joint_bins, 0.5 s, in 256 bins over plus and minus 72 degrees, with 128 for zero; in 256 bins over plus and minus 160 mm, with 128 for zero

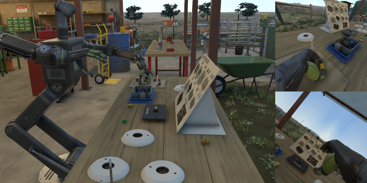R joints 56 140 -68 135 -136 -20 -120, 330 -400 245, 67 19 -71, 69 19 70, 70, tips 15 5 125, 21 89 126, 4 89 125, -12 90 122, -27 91 108. L joints 65 66 -78 99 117 -40 4, 471 190 18, -26 -60 -76, -92 39 0, 19, tips 15 -23 124, 15 -71 126, 6 -43 74, -10 -40 64, -21 -39 59. Torso joints 308. Base. Camera 636 -1460 460, -12 95 -29, 99 12 -3

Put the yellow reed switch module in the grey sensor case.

128 128 128 128 128 128 128 184 128 128 128 128 128 128 128 128 128 128 128 128 128 128 128 143 129 117 148 72 129 168 51 128 128 128 128 128 128 128 128 128 128 128 128 128 128 128 128 128 128 128
